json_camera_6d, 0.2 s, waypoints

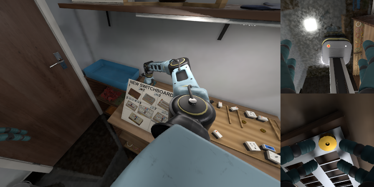R 80 -44 854, 5 74 67, 77 -46 45, 31, tips 18 -23 109, 19 24 109, -19 23 109, -19 -23 109. L -466 192 307, 0 70 72, 58 -58 57, 112, tips 19 66 131, 19 -66 131, -19 -66 131, -19 66 131. Base. Head -54 46. Camera 626, 0 -70 -72
{"right": {"position": [0.080, -0.044, 0.854], "rotation": [-0.641, -0.488, 0.592, 0.766, -0.461, 0.448], "gripper": 0.031, "thumb": [0.018, -0.023, 0.109], "index": [0.019, 0.024, 0.109], "middle": [-0.019, 0.023, 0.109], "ring": [-0.019, -0.023, 0.109]}, "left": {"position": [-0.466, 0.192, 0.307], "rotation": [-0.813, -0.418, 0.405, 0.582, -0.583, 0.567], "gripper": 0.112, "thumb": [0.019, 0.066, 0.131], "index": [0.019, -0.066, 0.131], "middle": [-0.019, -0.066, 0.131], "ring": [-0.019, 0.066, 0.131]}, "base": [0.000, 0.000, 0.000], "head": [-0.949, 0.799]}

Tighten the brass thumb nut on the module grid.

{"right": {"position": [0.087, -0.051, 0.862], "rotation": [-0.971, -0.101, 0.217, 0.224, -0.699, 0.679], "gripper": 0.031, "thumb": [0.018, -0.024, 0.109], "index": [0.019, 0.024, 0.109], "middle": [-0.019, 0.023, 0.109], "ring": [-0.019, -0.022, 0.109]}, "left": {"position": [-0.466, 0.192, 0.308], "rotation": [-0.813, -0.418, 0.405, 0.582, -0.583, 0.566], "gripper": 0.112, "thumb": [0.019, 0.066, 0.131], "index": [0.019, -0.066, 0.131], "middle": [-0.019, -0.066, 0.131], "ring": [-0.019, 0.066, 0.131]}, "base": [0.000, 0.000, 0.000], "head": [-0.946, 0.799]}
